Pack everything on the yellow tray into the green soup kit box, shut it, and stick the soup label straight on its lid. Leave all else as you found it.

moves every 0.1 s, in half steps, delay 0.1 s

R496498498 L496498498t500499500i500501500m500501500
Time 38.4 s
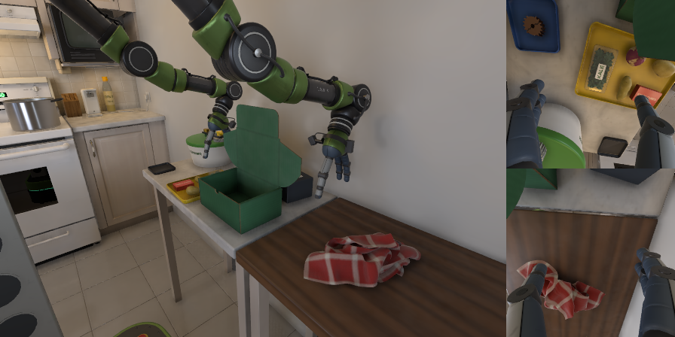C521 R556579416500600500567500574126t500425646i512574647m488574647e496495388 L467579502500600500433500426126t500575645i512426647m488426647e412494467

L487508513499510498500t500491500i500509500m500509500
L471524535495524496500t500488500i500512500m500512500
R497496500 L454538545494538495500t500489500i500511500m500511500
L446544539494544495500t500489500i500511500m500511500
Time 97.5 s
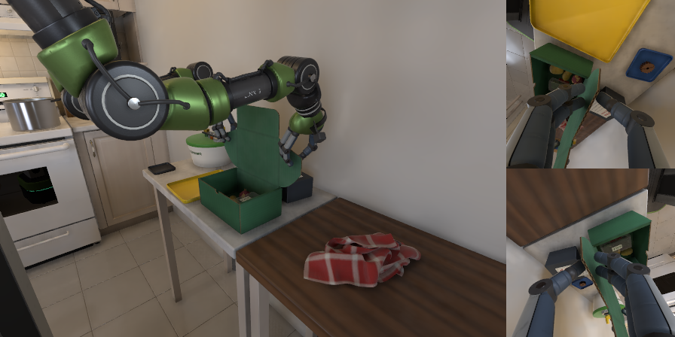C521 R529560418478594527408489463010t500486645i512513647m488513647e455511344 L479560480521594473556511582013t500516645i512484646m488486647e389519429

Rt500505500i500494500m500494500 Lt500496500i500504500m500505500
Rt500501500i500499500m500497499 Lt500496501i500504501m500501500
Rt500508496i500494497m500491496 Lt500501500i500504500
Rt500516491i500489494m500485492 Li500505500
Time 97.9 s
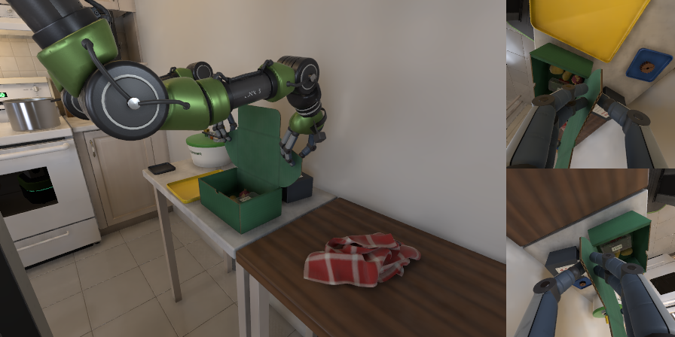C521 R529560418478594527408489463002t500489646i512507647m488510648e455511344 L479560480521594473556511582006t500512645i512489646m488489647e389519429

R499500498t500522487i500484491m500480490 Li500506500
Ri500487493
Rt500520489i500487493 Lt500492497i500504497m500507497
Rt500519490 Lt500483493i500510494m500514494
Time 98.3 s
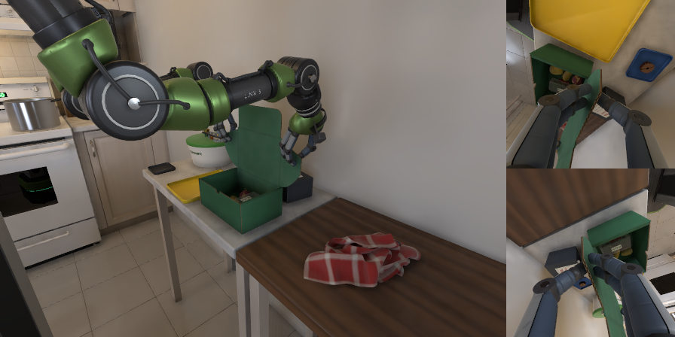C521 R528561418478594527408489463000t500492644i512504645m488509647e455511344 L479560480521594473556511582005t500513645i512494647m488489647e389519429

Lt500477488i500514491m500519491
Lt500480489i500513493
Lt500482490
hold
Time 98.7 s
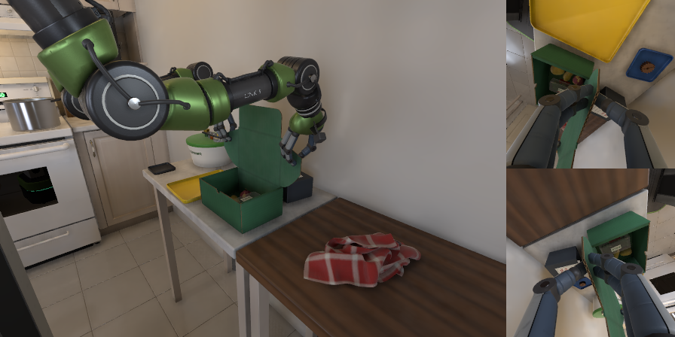C521 R529560418478594527408489463000t500492644i512504645m488509647e455511344 L479561480521594473556511582000t500508644i512496645m488491646e389519429

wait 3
R499498496 L497496500
L497494500
hold
hold
Rm500480490
hold
hold
R490498490498516501500 L490498490498484501500
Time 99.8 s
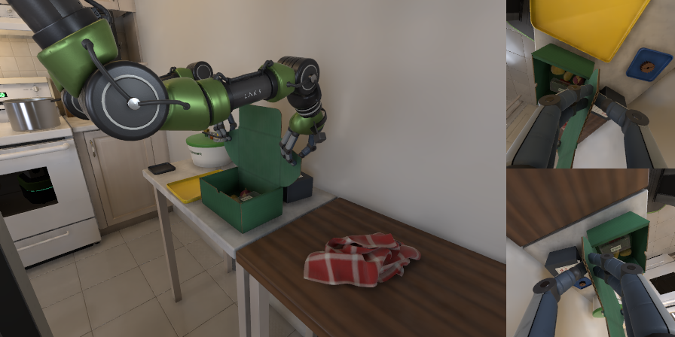C521 R529560418478594527408489463000t500492644i512504645m488509647e455511344 L479560480521594473557511582000t500508644i512496645m488491646e389519429

R481498485498530504500 L482498483498470501500
R471498482498542504500 L476498475497458502500
R467496483498546504500 L476496473497454502500
R466498486498546504500 L481496469495454504500m500519491
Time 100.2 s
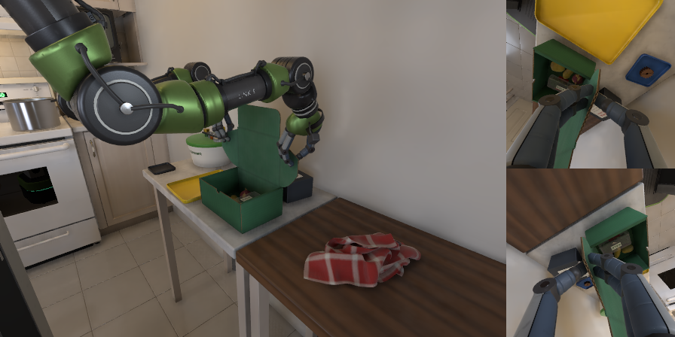C521 R526560416480594529404487476000t500492644i512504645m488509647e452513342 L477560478524594475545512589000t500508644i512496645m488491646e386520426

R465498491499546506500 L483498468494454502500
R466500496500546507500 L489500466493454500500
R464500500502546509500 L492500466493454500500
R464500502502544509500 L496498462491454502500
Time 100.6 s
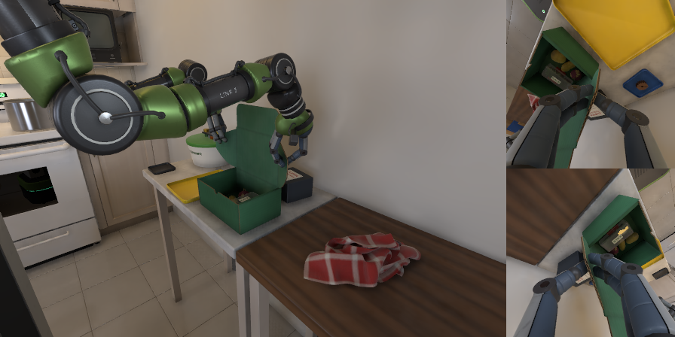C521 R521560414486593533401485503000t500492644i512504645m488508646e446515340 L474560474529593479519515597000t500509644i512496645m488492646e382520422

R465498507502544509500 L499498463490456500500
R465498510502544509500 L502498463490456500500
R465500514505544509500i500485492m500483491 L505498464490456497500t500482491i500515493m500515492
R466500518505544509500 L509498465490456497500
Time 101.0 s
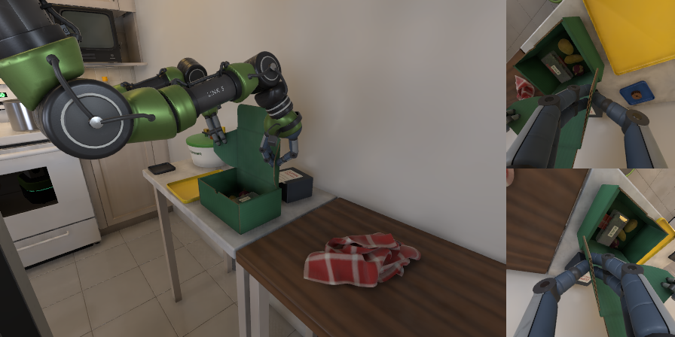C521 R516560415491593537406480529000t500492644i512505645m488507646e443516339 L473560468534593483493520598000t500508643i512495645m488494646e380521421

R467500520506544511500 L512498466489456499500
R471498522506544511500t500518491i500482492 L516498465488456497500
R471500522507542510500 L516500468489458496500i500517491m500514493
R469506512514532499500i500481490m500485492 L504506466499468486500
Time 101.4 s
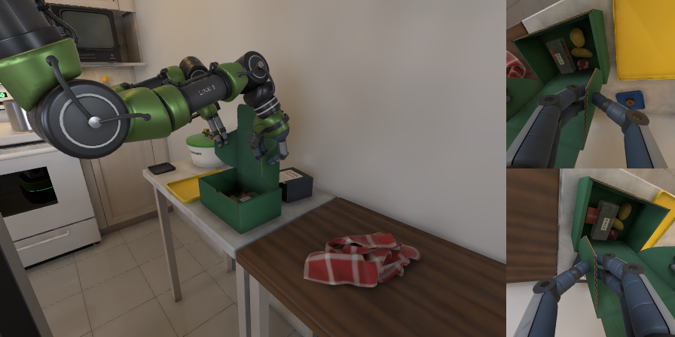C521 R511560418497591541419474552000t500492644i512507646m488505646e441516340 L475560463539591488467526591000t500508643i512494646m488495645e381520421

R465516497522520486500 L492514466509480475500t500483491i500519489m500513493
R462524484526508475500 L476522465518492468500
R462528476528500468500 L470526468525500463500
R465532477529498465500i500479489m500486493 L468530469528502464500
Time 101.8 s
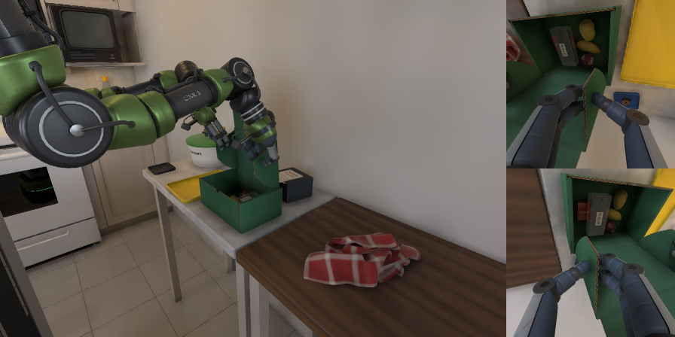C521 R506562419509586550426472562000t500492644i512507646m488505646e435519334 L475562459550587497456528585000t500508643i512493646m488495645e373521418

R466536478530498464500 L471534472529502462500i500520489m500511494
R470540480530498464500 L475538474529502462500
R471542482530498464500 L476540475529504462500
R474544482530498464500 L479542476528504464500
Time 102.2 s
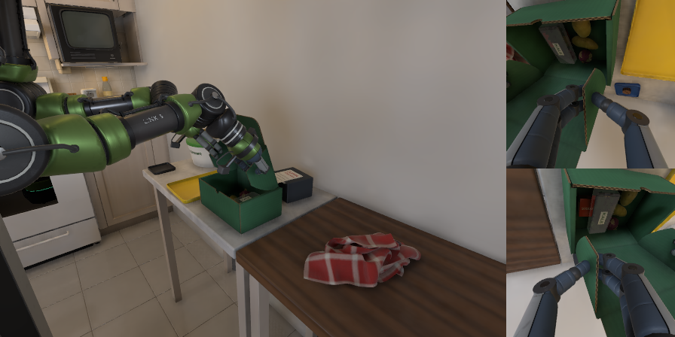C521 R502567415526573563421478558000t500492644i512507646m488505646e423521320 L470568455567574511461522589000t500508643i512493646m488495645e355518414

R475546484530496464500 L480544477528504464500
R477548487529496462500 L481546479529502465500
R479550489529496462500 L485548481530502464500
R480552490529498465500 L487550483530504464500t500483492i500521488
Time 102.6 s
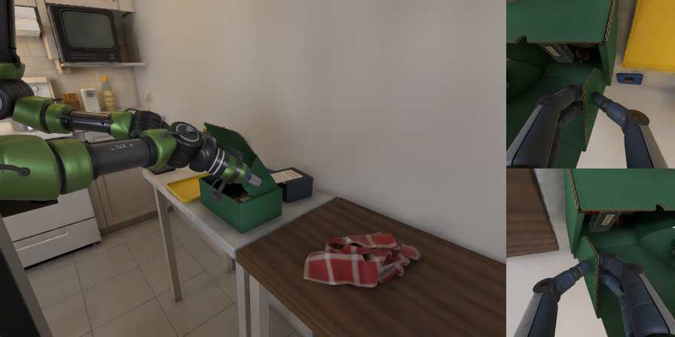C521 R499574412540554574417486555000t500492644i512507646m488505646e417520310 L467574452580555522465514593000t500508643i512493646m488495645e346516416

R481550492527496466500t500517492i500479488 L491548485529504465500
R485536497520496477500 L495534486519504475500
hold
hold
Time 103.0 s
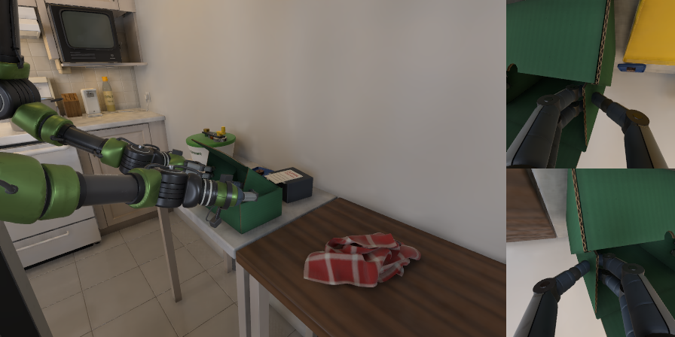C521 R496581411548534581415494552000t500492644i512507646m488505646e417520309 L465582450589534529467505594000t500508643i512493646m488495645e347516420

L499500496502502499500
hold
Ri500478487m500488493
Li500522487m500510495
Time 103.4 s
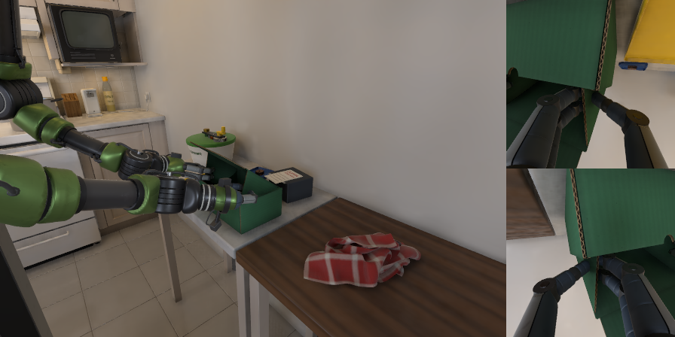C521 R496582411548531582415494552000t500492644i512507646m488505646e417520309 L465582450590532529468505595000t500508643i512493646m488495645e348516420

Rt500509496i500488494m500494497 Lt500492496i500512494m500505497
Rt500501500i500500501m500500501 Lt500499500i500501500m500501500
Rt500498500i500501500m500501500 Lt500502500i500499500m500498500
Rt500497500i500503500m500503500 Lt500502500i500497500m500497500
Rt500497500i500503499m500504499 Lt500503500i500497500m500496500
Rt500492500i500509499m500511500 Lt500508500i500490499m500489500
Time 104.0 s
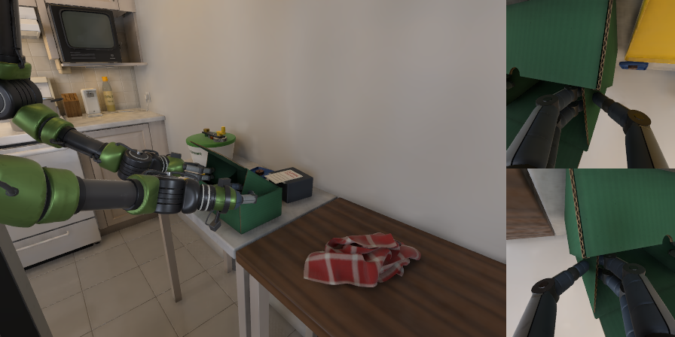C521 R496582411548531582415495552002t500489644i512509647m488506646e417520309 L465582450590532529468505595002t500511644i512491647m488494645e348516420

Rt500488501i500510500m500512501 Lt500512501i500489500m500488501
Rt500487500 Lt500513501i500491500m500490501
Rt500489500m500506500 Lt500511501m500494501
Rt500498500 Lt500505501
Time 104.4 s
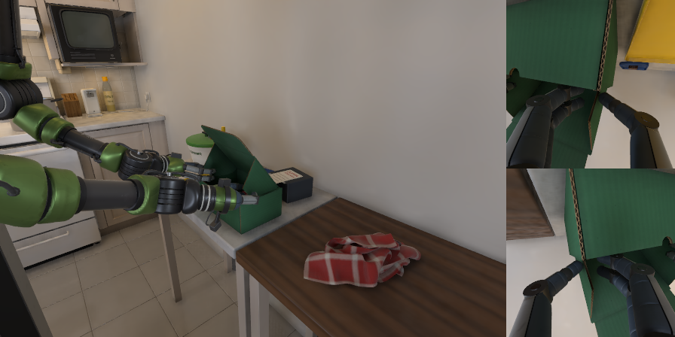C521 R496582411547532582414495551023t500478645i512518647m488517647e417520309 L465582450590532528469505595023t500522645i512481647m488483646e348516420

R494496489499500498500t500503501i500501500 L489496496t500497501
R485490474498498497500t500505501 L472490494504502502500m500499500
R478484459496498495500 L454484490t500495500
R474480450496498495500t500502500 L445480487505502504500
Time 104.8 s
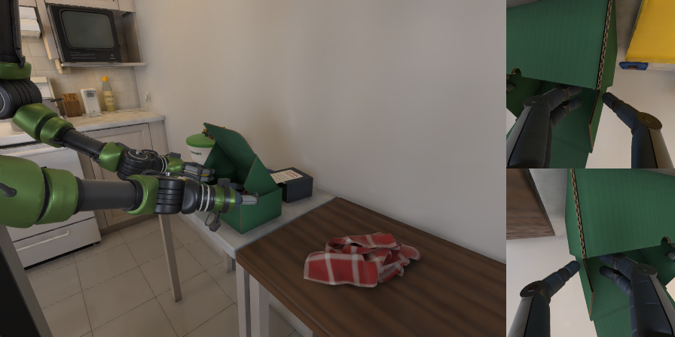C521 R495582409547532582414496551026t500477646i512520647m488520646e416520308 L463582449590532528469504595027t500524646i512479647m488481646e346516420

R474480447496498495500 L442480484505502504500
R474480447496498495500 L443480485505502504500
R480484457 L454484490504502502500
R488490474 L474490495
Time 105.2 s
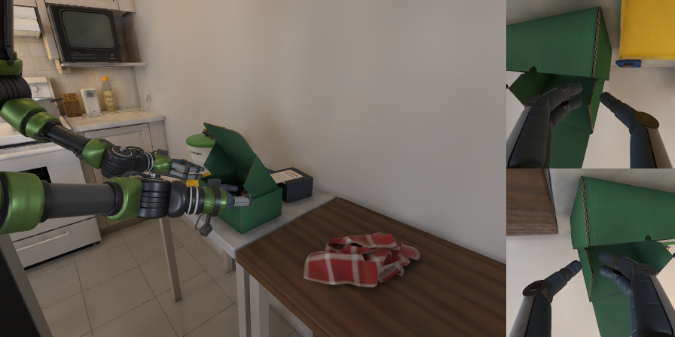C521 R491579401547533582414499550025t500478646i512520647m488520646e411518299 L454578447590533528470501595025t500522645i512479647m488480646e338512424

hold
R499498498
hold
hold
